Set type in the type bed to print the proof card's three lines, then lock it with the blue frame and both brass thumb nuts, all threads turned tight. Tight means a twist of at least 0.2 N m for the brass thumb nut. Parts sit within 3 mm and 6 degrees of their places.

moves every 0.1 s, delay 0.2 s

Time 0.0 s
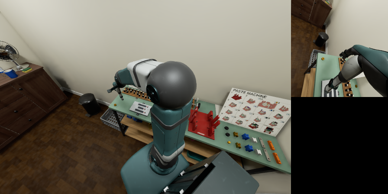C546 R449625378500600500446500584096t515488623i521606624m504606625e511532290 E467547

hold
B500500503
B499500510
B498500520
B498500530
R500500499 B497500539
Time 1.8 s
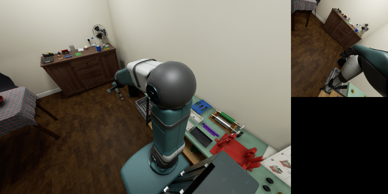C546 R449625378500600500446500584096t515488623i521606624m504606625e511532290 E467547

B494500568
B495500562
B496500554
B496500546
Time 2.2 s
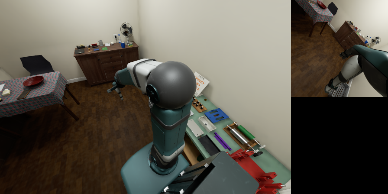C546 R449625378500600500446500584096t515488623i521606624m504606625e511532290 E467547

B497500539
B498500530
R500500501 B498500519
R501500501 B499500509
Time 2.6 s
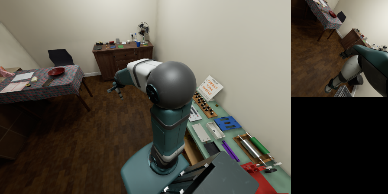C546 R449625378500600500446500584096t515488623i521606624m504606625e511532290 E467547

B503500501
B511500494
B522500487
R499501502 B533499481
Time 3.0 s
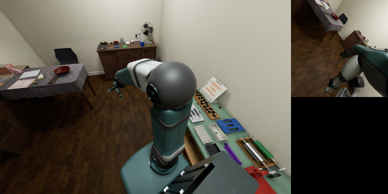C546 R449625378500600500446500584096t515488623i521606624m504606625e510532290 E467547

B543499477
R500501502 B551499474
B557498471
B561498467
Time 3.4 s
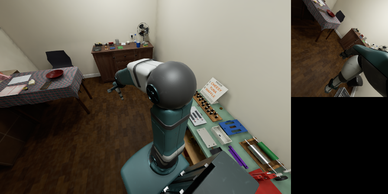C546 R449625378500600500446500584096t515488623i521606624m504606625e510532290 E467547

B565498468
B566498467
B565498467
B562498469
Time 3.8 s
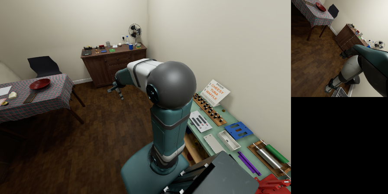C546 R449625378500600500446500584096t515488623i521606624m504606625e511532290 E467547

B557498472
B550498475
B542499479
B532499485
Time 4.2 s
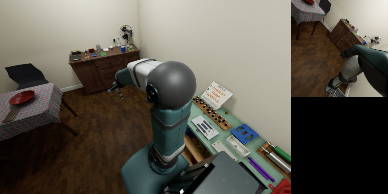C547 R449626378500600500446500584096t515488623i521606624m504606625e511532289 E467547

R500499498 B522499489
R501499498 B511499495
hold
hold
